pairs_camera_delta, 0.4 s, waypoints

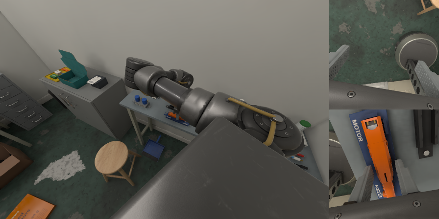R 97 44 754, 0 66 75, 44 -68 59, 37. L -606 336 120, 0 66 75, 76 -49 43, 110. Base. Head -41 49. Camera 1484, 0 -66 -75

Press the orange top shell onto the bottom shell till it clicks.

R: position x=+0 y=-21 z=-26 | L: position x=+0 y=+0 z=+0 | base forward=+0 left=+0 turn_left=+0.0 | head pan=+0.1 tilt=+0.0
